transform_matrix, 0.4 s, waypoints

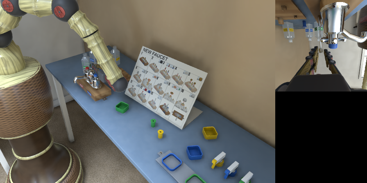R 443 -199 162, 12 99 -8, -99 12 -1, 21. Base. Camera -114 -1239 809, 52 62 -59, 77 -64 0
matrix: -0.004 -0.993 0.117 0.443 -0.079 0.117 0.990 -0.199 -0.997 -0.005 -0.079 0.162; gripper: 0.021
base: 0.000 0.000 0.000

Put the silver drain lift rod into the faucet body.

matrix: -0.004 -0.993 0.117 0.441 -0.079 0.117 0.990 -0.209 -0.997 -0.005 -0.079 0.168
